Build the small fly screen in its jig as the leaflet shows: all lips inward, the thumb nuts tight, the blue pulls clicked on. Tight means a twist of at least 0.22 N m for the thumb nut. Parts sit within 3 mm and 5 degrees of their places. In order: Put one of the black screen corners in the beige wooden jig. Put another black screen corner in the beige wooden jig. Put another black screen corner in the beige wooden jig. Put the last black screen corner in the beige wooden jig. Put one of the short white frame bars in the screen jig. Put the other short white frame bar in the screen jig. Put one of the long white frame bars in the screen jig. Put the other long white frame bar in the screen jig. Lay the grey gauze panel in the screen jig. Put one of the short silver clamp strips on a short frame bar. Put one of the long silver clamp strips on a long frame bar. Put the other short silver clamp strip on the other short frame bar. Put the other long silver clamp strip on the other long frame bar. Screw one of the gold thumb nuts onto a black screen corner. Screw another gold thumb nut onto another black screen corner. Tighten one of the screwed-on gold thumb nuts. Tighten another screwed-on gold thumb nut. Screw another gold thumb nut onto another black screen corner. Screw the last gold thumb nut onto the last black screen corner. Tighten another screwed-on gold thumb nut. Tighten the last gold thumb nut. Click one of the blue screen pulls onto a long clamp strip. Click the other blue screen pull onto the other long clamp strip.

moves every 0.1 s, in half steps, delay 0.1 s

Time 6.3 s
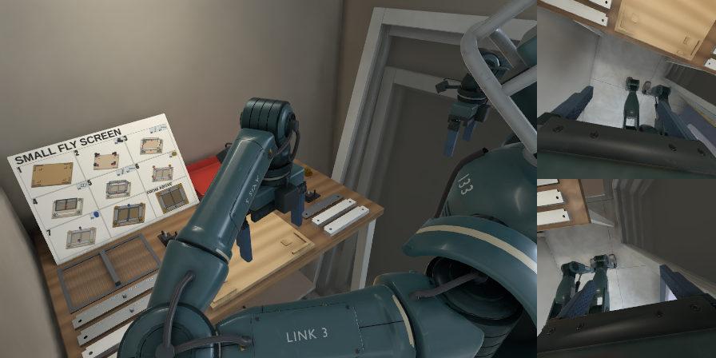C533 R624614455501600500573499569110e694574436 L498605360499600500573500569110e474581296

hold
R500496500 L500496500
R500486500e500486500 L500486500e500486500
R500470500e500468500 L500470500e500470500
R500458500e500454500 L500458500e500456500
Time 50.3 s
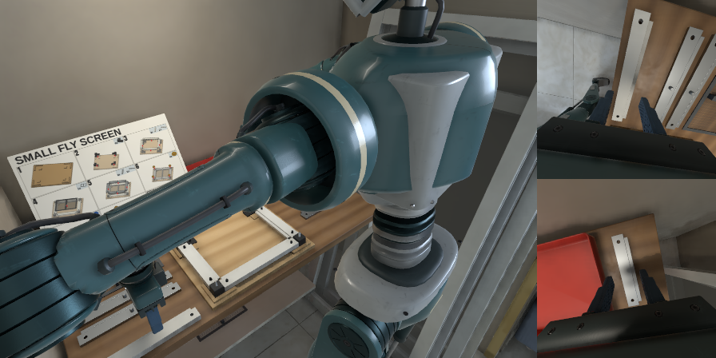C533 R494652544485597521580499560045e561566500 L436652356499600500439500579045e450556295

L500542500
L500562500
L500562500
L500546500
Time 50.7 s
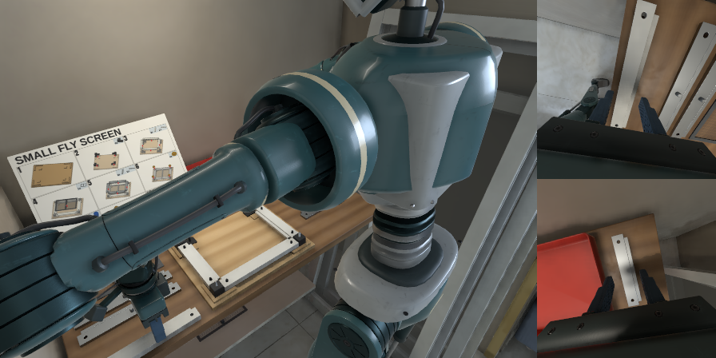C533 R494652544485597521580499560045e561566500 L436662356499600499439500579045e447560299

L500526500
L500512500
hold
hold
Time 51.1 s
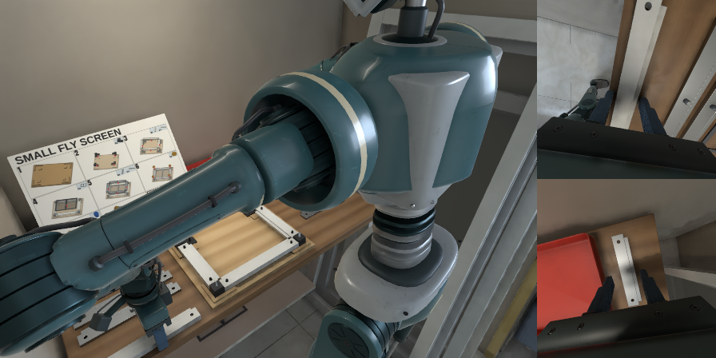C533 R494652544485597521580499560045e561566500 L436666356499600500439500579045e446562301

L500500500502500499478
hold
hold
hold
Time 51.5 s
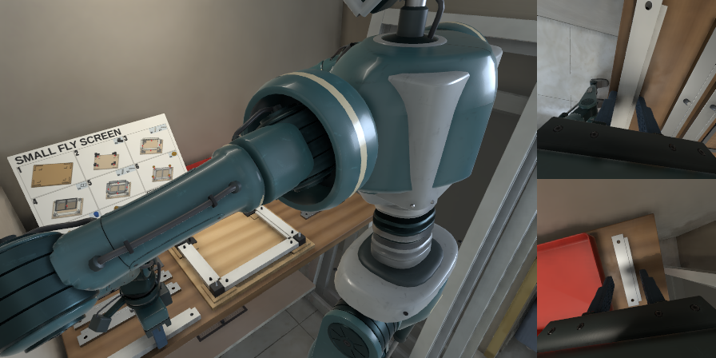C533 R494652544485597521580499560045e561566500 L436666356499600500439499579033e446562301

hold
hold
L500468500
L501438502500498500500
L502414510498488501500
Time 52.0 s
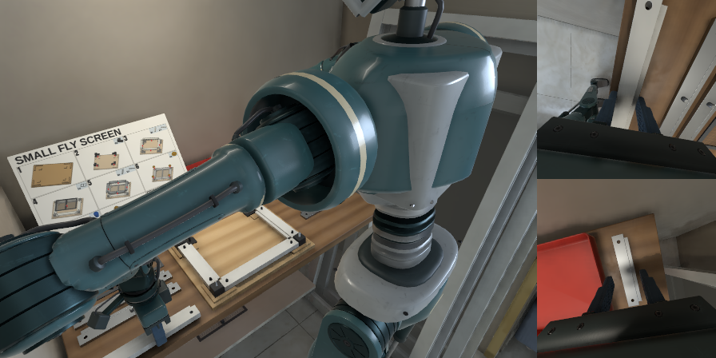C533 R494652544485597521580499560045e561566500 L436660356499600500439499579033e448559298

L508414526500470500500
L515436556500438500500
L520468581500408500500
L524492596500394500500e451536569
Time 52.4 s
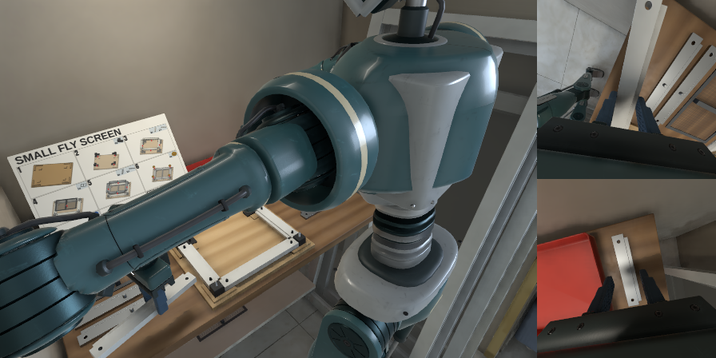C533 R494652544485597521580499560045e561566500 L439646366499600500412499548033e446559300

L524500596500390500500e450532579
L524502596500390500500
L525504595500390500500
L526504596501390502500
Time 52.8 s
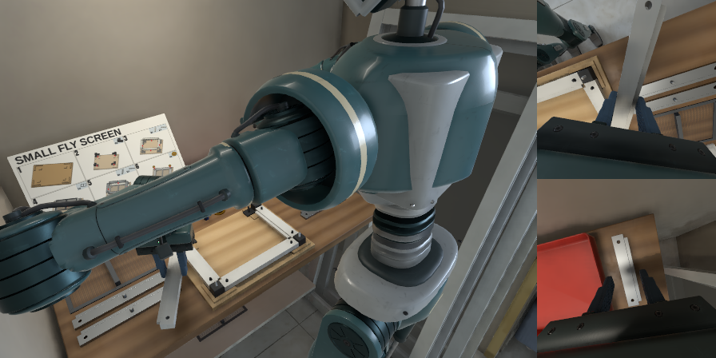C533 R494652544485597521580499560045e561566500 L444647386500600500404499472033e437566317

L526504596501388502500
L525504595501388502500e481534591
L524502596500388500500
L524500596500390500500
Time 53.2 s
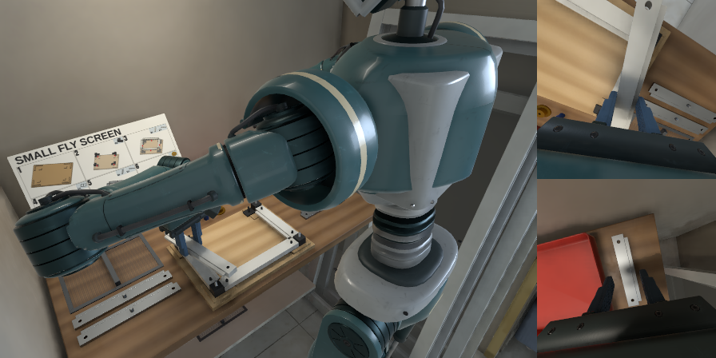C533 R494652544485597521580499560045e561566500 L449648406499600500454499411033e433574336

L525502595500390500500
L525502595501390502500
L524504593501392502500
L522502583503406500500
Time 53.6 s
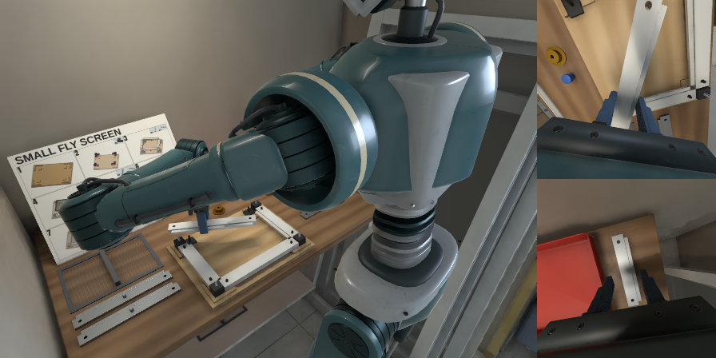C533 R494652544485597521580499560045e561566500 L454648426499600500530500405033e435583355

L516502564503426500500e515516560
L510500535501458502500
L502500510500484500500
hold
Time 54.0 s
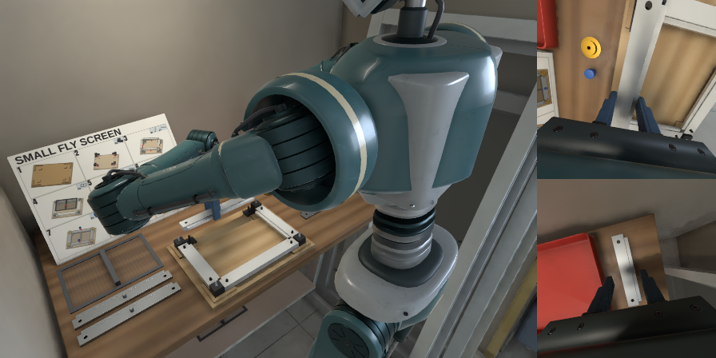C533 R494652544485597521580499560045e561566500 L456649435499600500561501421033e437585363

hold
hold
hold
L500516500
L500532500
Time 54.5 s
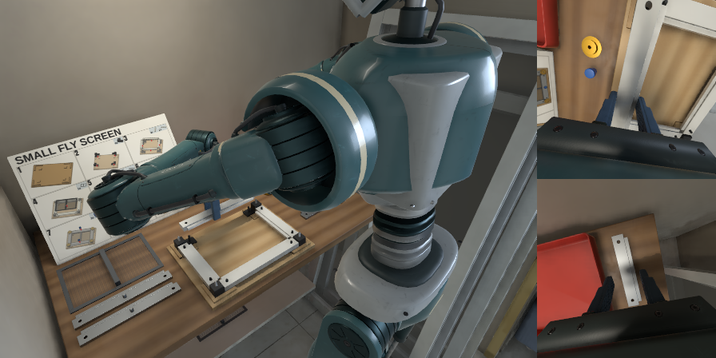C533 R494652544485597521580499560045e561566500 L456649435499600500561501421033e438585363

L500538500
L501534502
L500534500
L502536499
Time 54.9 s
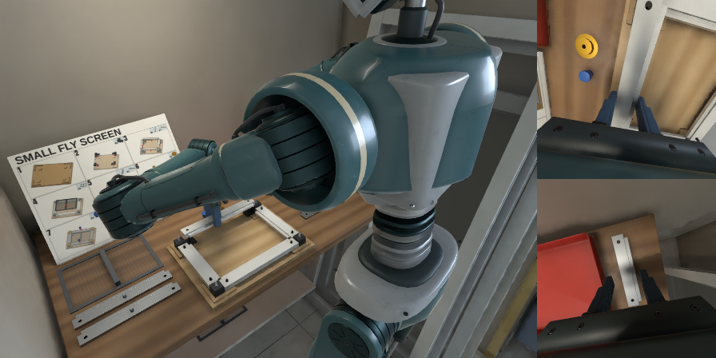C533 R494652544485597521580499560045e561566500 L456656435499600500561501421033e439588364

L502528499
L502520499
L500518500
L500520500
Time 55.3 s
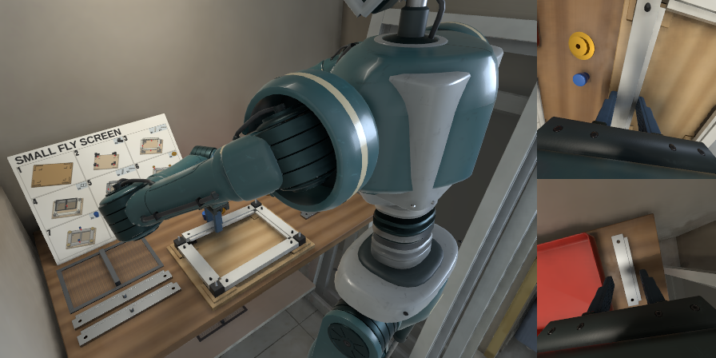C533 R494652544485597521580499560045e561566500 L456660435498600500561501421033e440589364

hold
hold
L500504500
L500490500
L500486500
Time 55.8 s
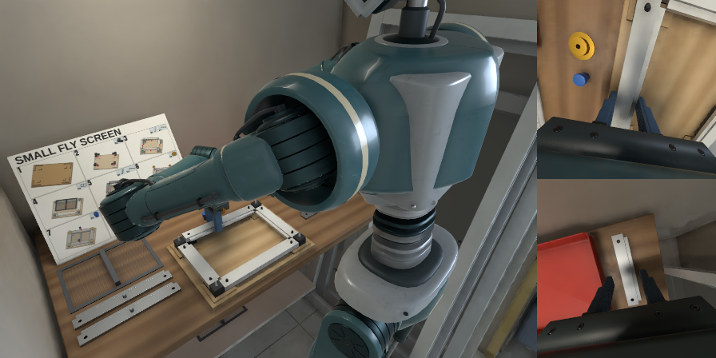C533 R494652544485597521580499560045e561566500 L456660435498600499561500421033e440589364

hold
hold
hold
L501510502504500495500
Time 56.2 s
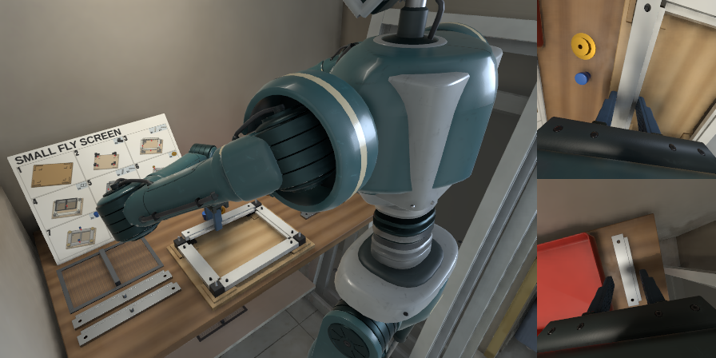C533 R494652544485597521580499560045e561566500 L456658435499600500561501421033e439589363

L503518500506500491500
L502522499
L501518502
L501512502
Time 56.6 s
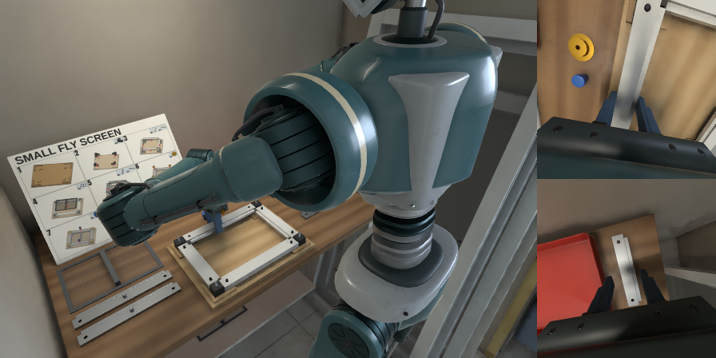C533 R494652544485597521580499560045e561566500 L456662435503600503561500421033e440591362

L500506500500500500500
hold
hold
L502506499500500500515
L502506499500500500506
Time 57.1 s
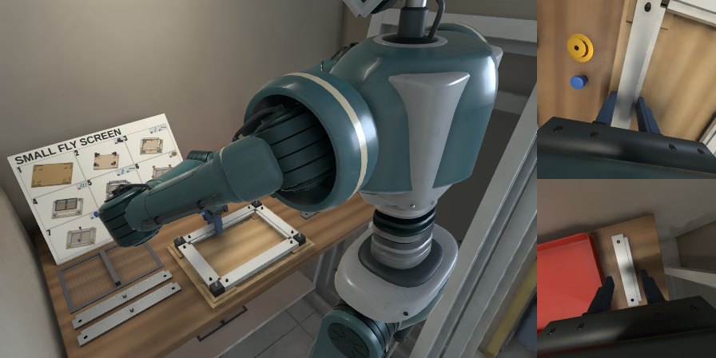C533 R494652544485597521580499560045e561566500 L456662435503600503561500421036e440591362

hold
L500500500
L500486500
L500464500
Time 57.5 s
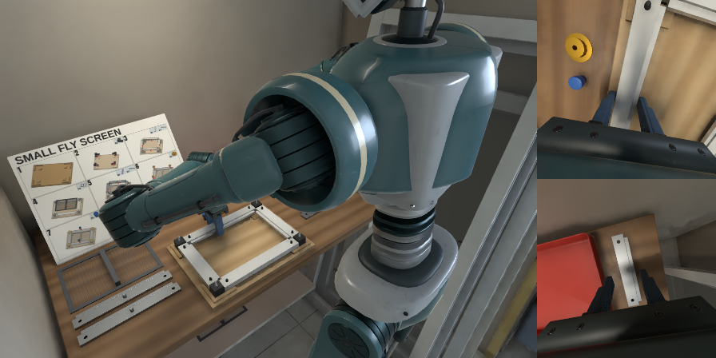C533 R494652544485597521580499560045e561566500 L456662435503600503561500421039e440591362

L484446494500508500500
L460440482500526500500
L429454465498548501487
L399476454498570501500
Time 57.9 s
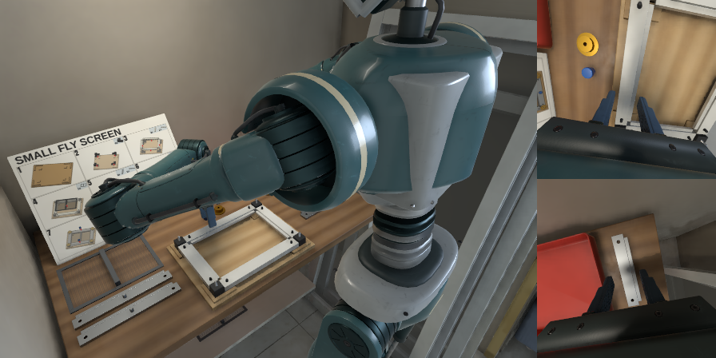C533 R494652544485597521580499560045e561566500 L449651431503600502546501411039e436584357

L382494447498582501500
L376502443501586502500
L376504443501588502500
L374506442501588504500
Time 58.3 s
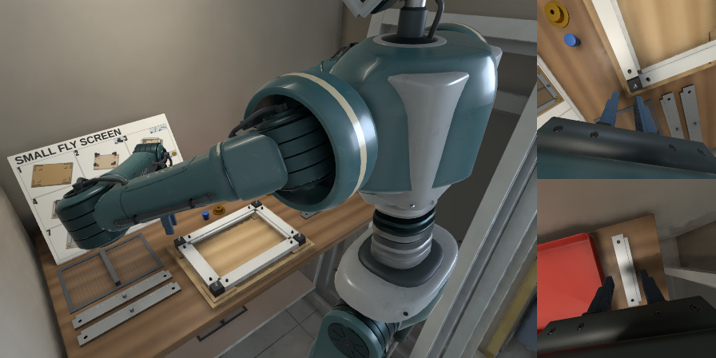C533 R494652544485597521580499560045e561566500 L423650419503600500487500401026e433578348

L375506444501588504500
L376506443502588503500
L388504449501578502500
L411502460501562502500
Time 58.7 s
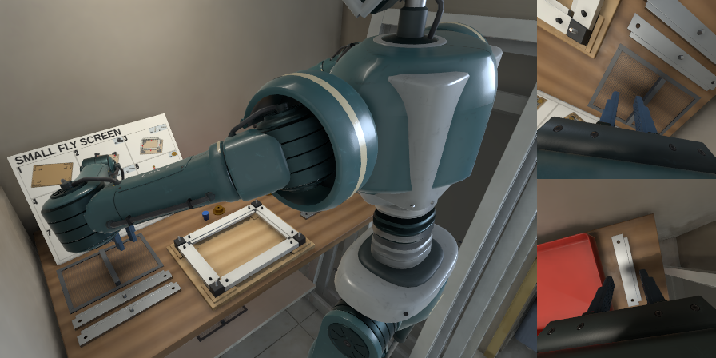C533 R494652544485597521580499560045e561566500 L398651408501600500434500425026e433576345

L445500478501542502500
L476500490501520502500
hold
hold
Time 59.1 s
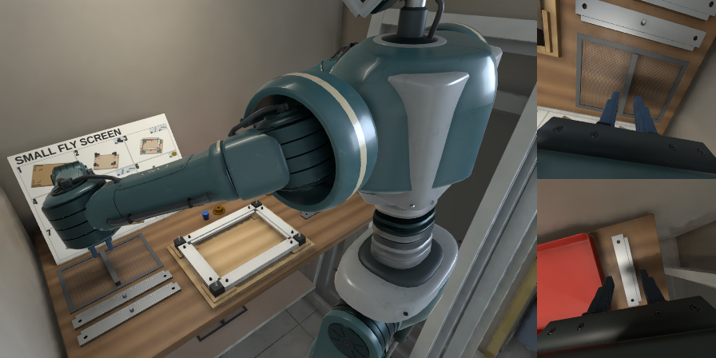C533 R494652544485597521580499560045e561566500 L391651405500600500421500439026e432576346

hold
hold
L500528500
L500554500500500503500
L500564500
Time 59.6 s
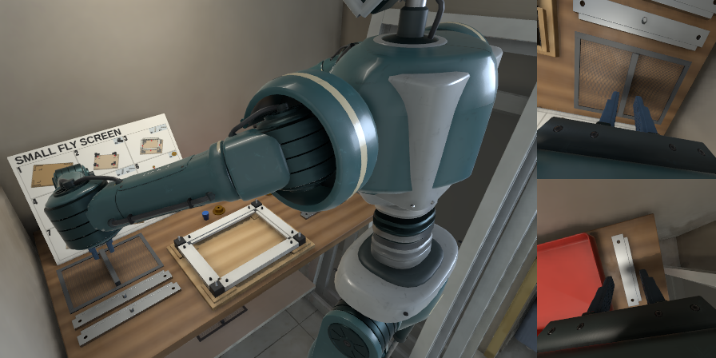C533 R494652544485597521580499560045e561566500 L391657405500600500421500439026e433578348

L500554500
L500536500
L500518500
L500506500
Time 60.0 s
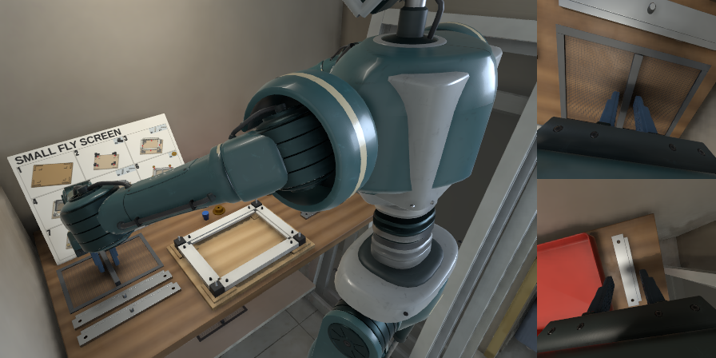C533 R494652544485597521580499560045e561566500 L391665405499600500421499439026e435582351

hold
hold
L500500500500500500474
hold
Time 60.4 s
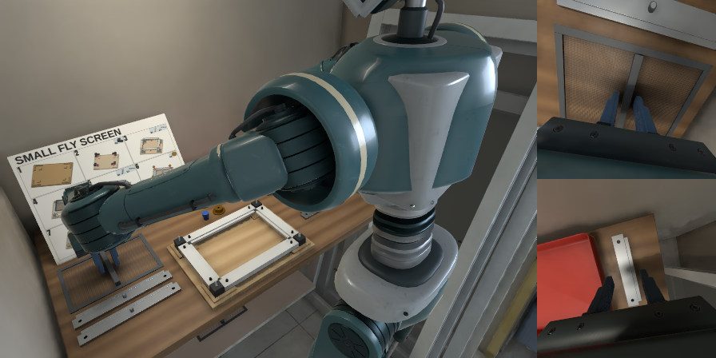C533 R494652544485597521580499560045e561566500 L391665405499600500421499439021e435582351

hold
hold
hold
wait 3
L500468500
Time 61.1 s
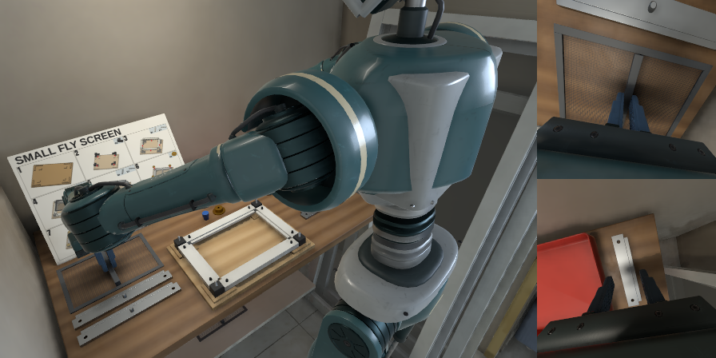C533 R494652544485597521580499560045e561566500 L391665405499600500421499439011e435582351

L503434500e487462475
L514410502
L536412506
L576438515
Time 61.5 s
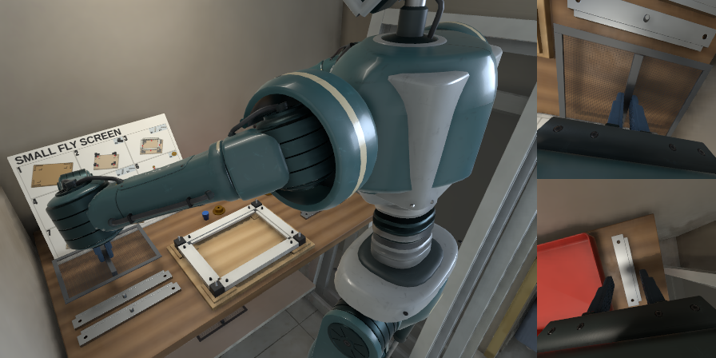C533 R494652544485597521580499560045e561566500 L394649405499600500421499439011e432574344

L614472520
L635496522
L639504524
L639506524500500497500
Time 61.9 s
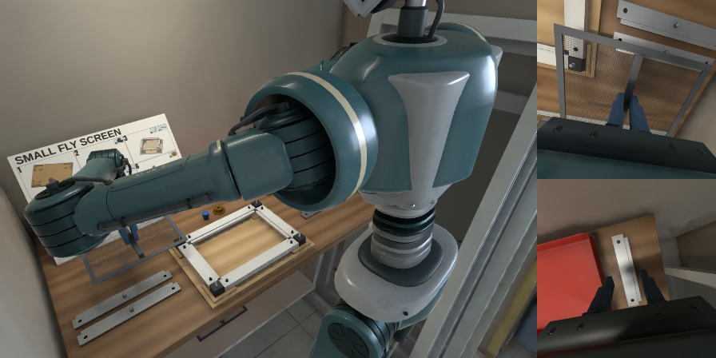C533 R494652544485597521580499560045e561566500 L416646409498600500421499439011e432573339

L641506526
L641504526
L641504526e503520542
L639504524e506526554
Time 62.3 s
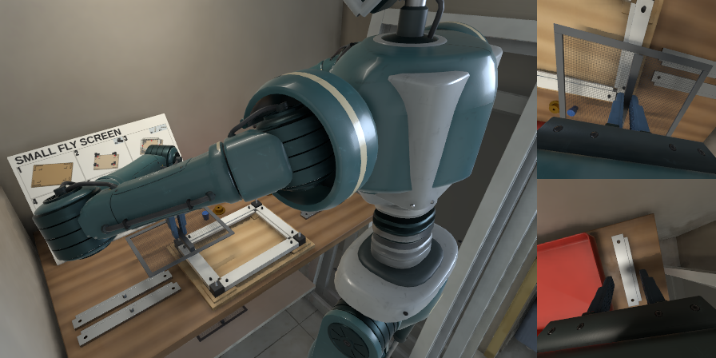C533 R494652544485597521580499560045e561566500 L445647414499600500421499439011e433577344

L634504523e509528562
L611504519
L584502514
L545502508
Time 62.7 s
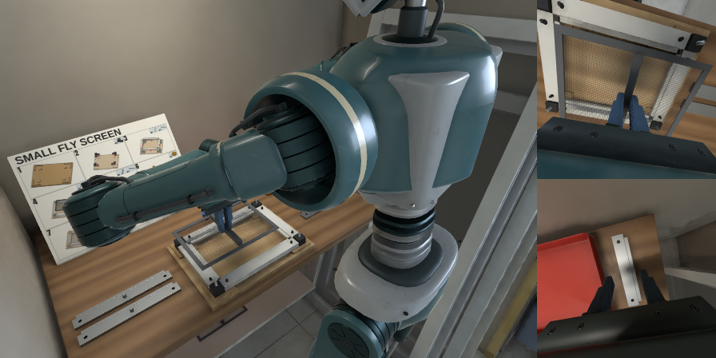C533 R494652544485597521580499560045e561566500 L471648419499600500421499439011e435583356

hold
L500500500
hold
R500504500 L500502500
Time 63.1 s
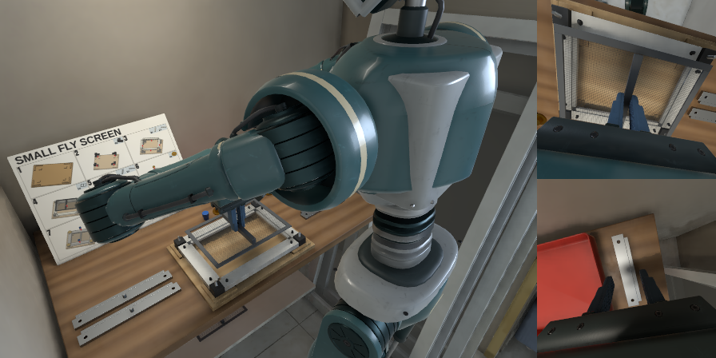C533 R494652544485597521580499560045e561566500 L474648420499600500421500439011e436583357

R500528500 L500518500
R497554500500498500500 L500536500
R499564498 L500544500
R498556501 L500540500
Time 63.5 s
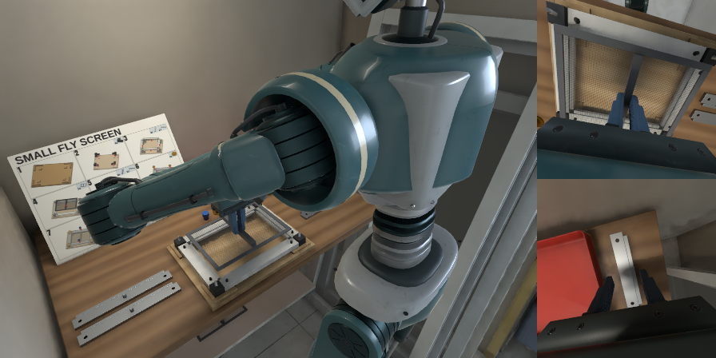C533 R494660544485597521579499561045e558573497 L474653420500600500421500439011e437586357

R501536502 L500530500
R500520500 L500520500
hold
L500504500
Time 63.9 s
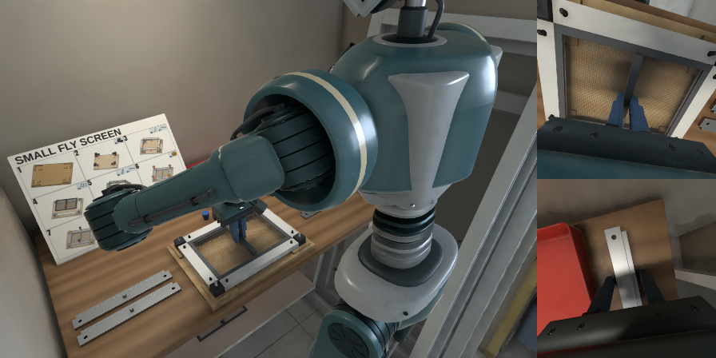C533 R494666544485597521579499561045e556577495 L474658420499600500421500439011e438588357

hold
R500500500499500498478
hold
R500500500500500500500
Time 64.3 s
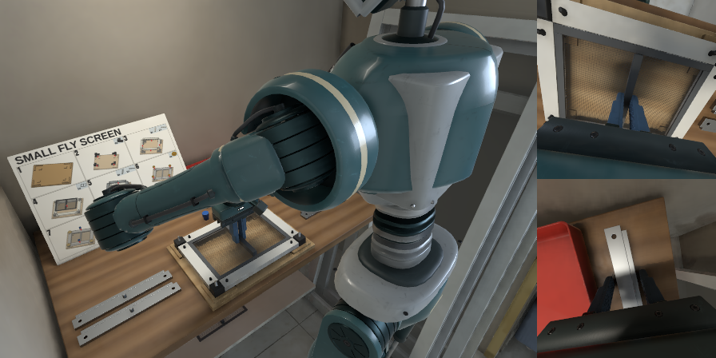C533 R494666544486597521579499561034e555577494 L474658420499600500421500439011e438588357

hold
hold
hold
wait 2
L500504500500500500515
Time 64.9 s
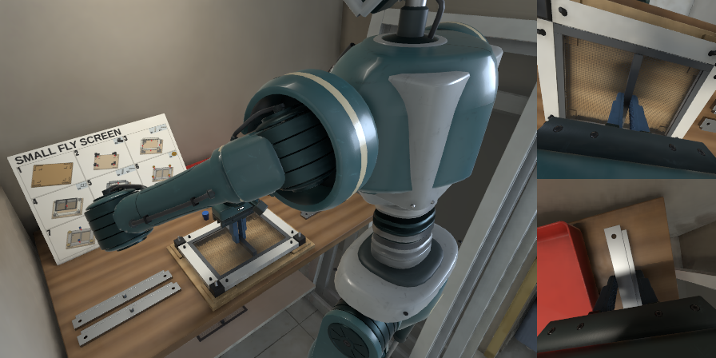C533 R494666544485597521579499561033e556577495 L474658420499600500421500439011e438588357

L500504500500500500513
hold
R498500501
R498484501 L500486500
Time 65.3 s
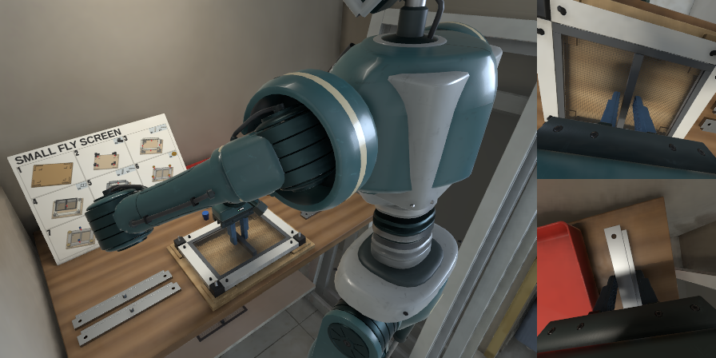C533 R494666544485597521579499561033e556577495 L474659420499600500421500439024e438588357

R499454498 L500464500
R501424494500506500500 L486452488500512500500
R503410483500516500500e528418529 L459458466500536500500
R505422462500534500500e521422522 L439474448500552500521
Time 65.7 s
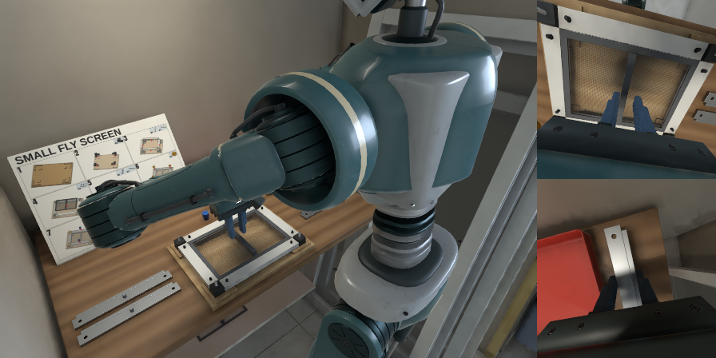C533 R494653543486596522582499557033e561566500 L471651417499600500414499448024e435583353

R507456437499556498500 L431492441499556498500
R508484418499572498500e498472501 L432500442499558498500
R509496408499582498500e499504498 L427504439500562500500
R511498397500592500500e498528497 L419504430500570500500
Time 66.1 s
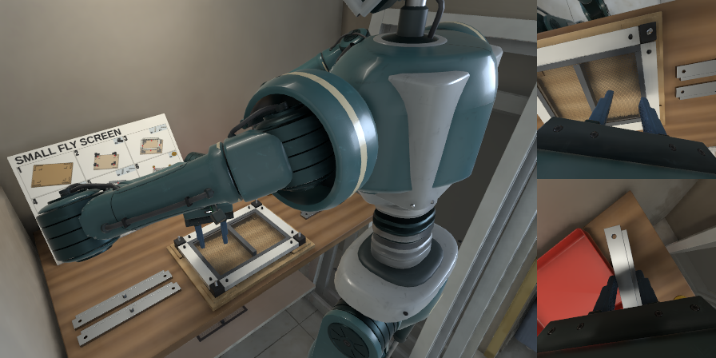C533 R495647527498596527599499513033e562559501 L456650404500600500401500488045e433575337

R513502386500602500500e484530492 L411504423500578500500
R510502378500610500500e467516484 L404504419500582500500
R508504372500612500500 L401504418500584500500
R511504370500612500500 L402506417500584500500
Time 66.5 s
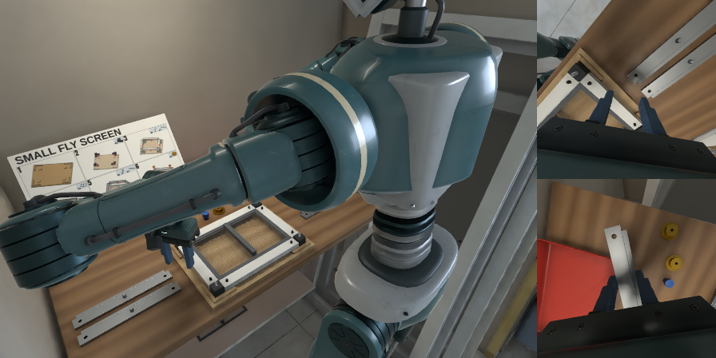C533 R497647503516596522581500441033e556563498 L437651388500600500410500543045e436566319

R510504368500612500500 L413506425500576500500
R510502368500614500500 L430502442500562500500
R507504368500614500500 L453500462500542500500
R504504367498614501500 L478500483
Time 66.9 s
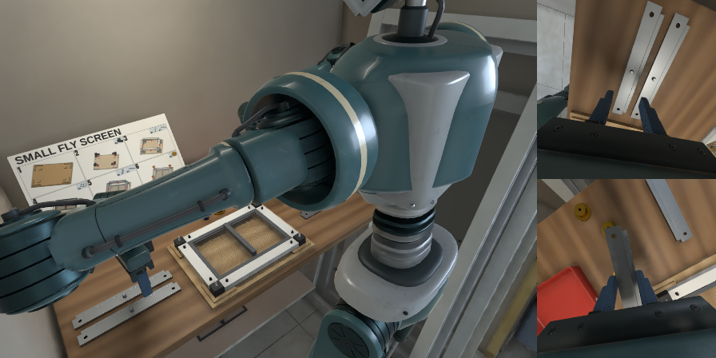C533 R499648475526596505514501401033e551568495 L422651375500600500437500578045e439563311

R504504367498612501500 L495500496
R504504367500612500500e493524490
R501502380499604498500
R500502402499586498500
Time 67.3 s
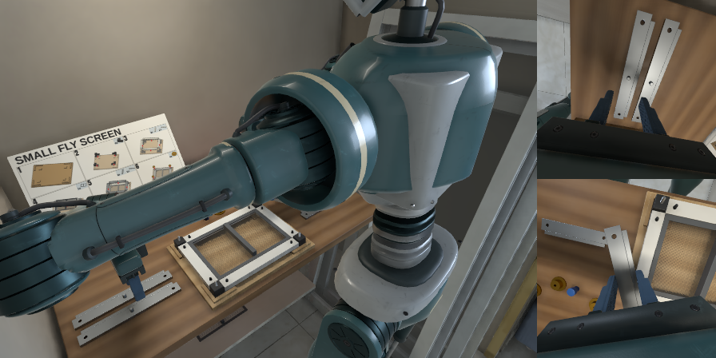C533 R499649448521597486440501420033e550573493 L422651375500600500439500579045e440563311

R500502434498560501500
R500500468500528500500
hold
hold
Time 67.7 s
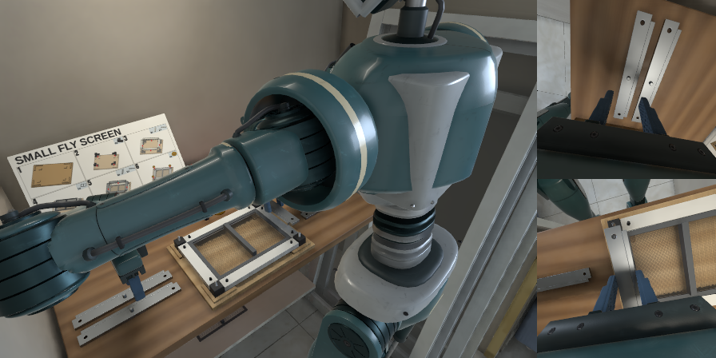C533 R499649439516597480421501439033e550576492 L422651375500600500439500579045e440563311

hold
R501518502 L500530500500502503500
R500534500 L500558500
R500540500 L499568498
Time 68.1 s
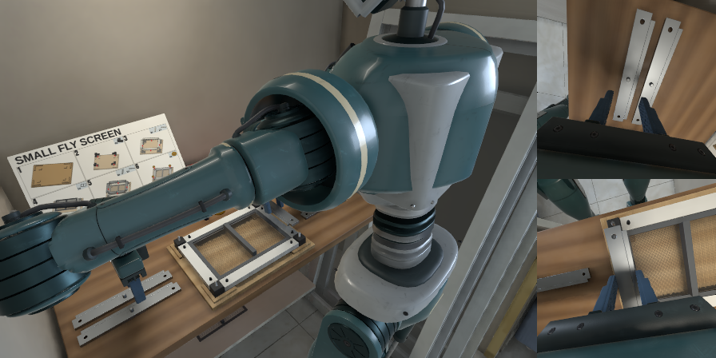C533 R499653439517597480421501439033e550577491 L421659375499600500439500580045e439565313

R500534500 L499558498
R502526499 L500538500e494510516
R500516500 L501520502500500500478e495502511
R500512503
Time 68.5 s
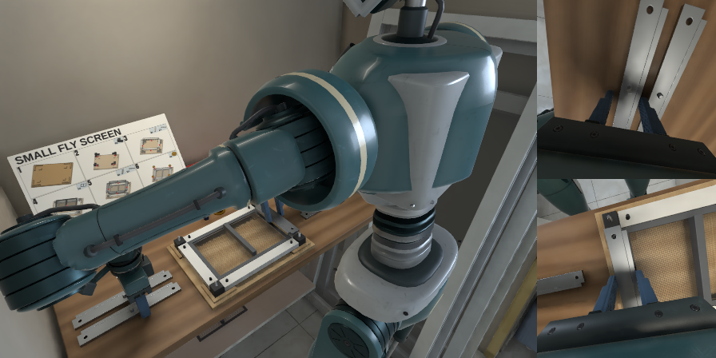C533 R500658439516597480421501439033e549580490 L421666375499600500439500580043e438568316

R500510500
R500506500
R500504500498500501500
hold
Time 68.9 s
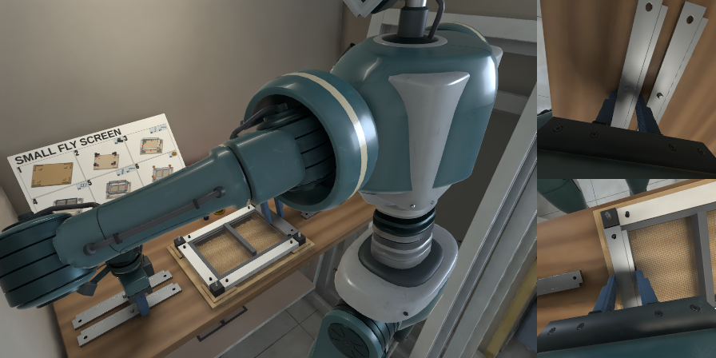C533 R499659439516597480421501439033e550581490 L421666375499600500439500580033e437568316

hold
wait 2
R500504500500500500515
R500504500500500500506
hold
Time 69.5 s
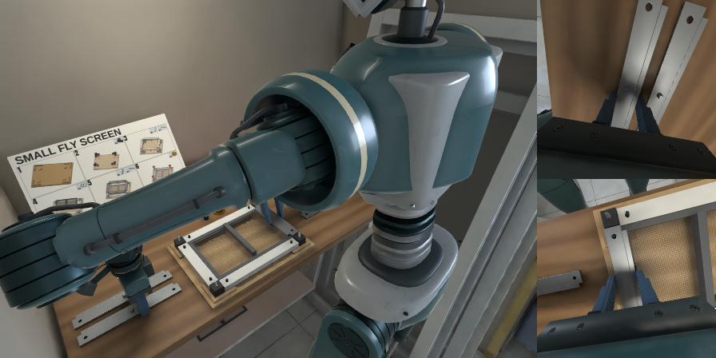C533 R499659440516597481421501439043e549581490 L421666375499600500439500580033e438568316

hold
R502486499 L500484500
R502464499 L499454498
R509458523501482502500 L506426501
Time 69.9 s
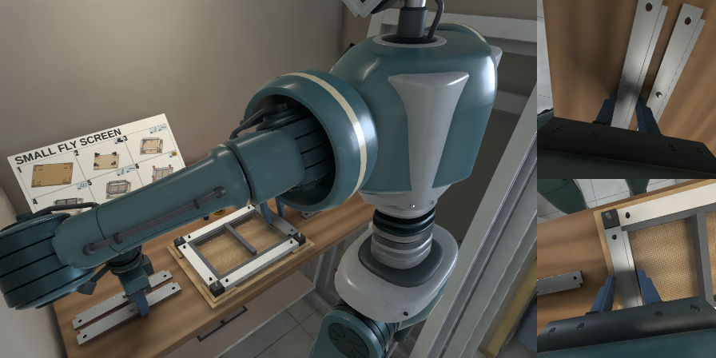C533 R500656439516597480421500439039e550579491 L421662375499600500439500580033e438566314

R525476560503446505500 L516412506
R539494593505416507500 L543424519
R544500608506402508500 L579452535
R545500613505396511500 L607482544
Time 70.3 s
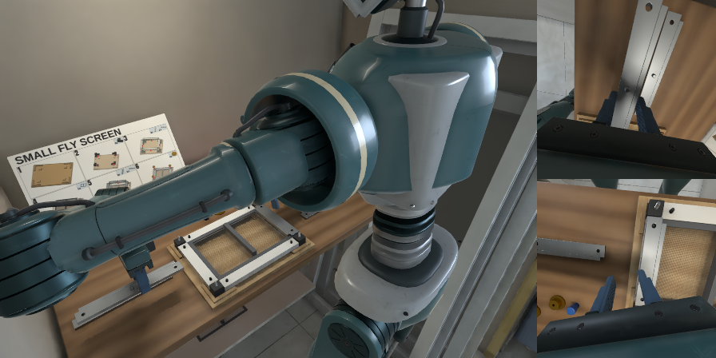C533 R506653456519598492461500408039e556573496 L430647378499600500439499580033e439562311

R546500614502394510500e560460533 L621498550
R545500613500394510500e572460533 L623504550
R542500612498394511500e580464530 L623506550e476530571
R543500609495394511500 L622504551e477534585
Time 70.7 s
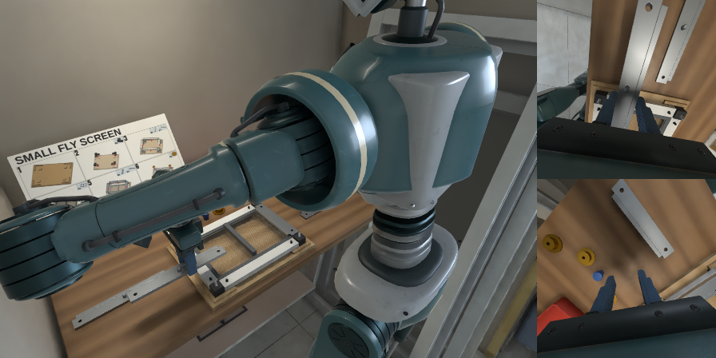C533 R516653479512599505536500407039e571565503 L455648389499600500439500580033e435568322

R542498605494396509500 L619504551
R541498600493398507500 L615504549
R539500597492402506500 L610504545
R537500591491408504500 L603502542
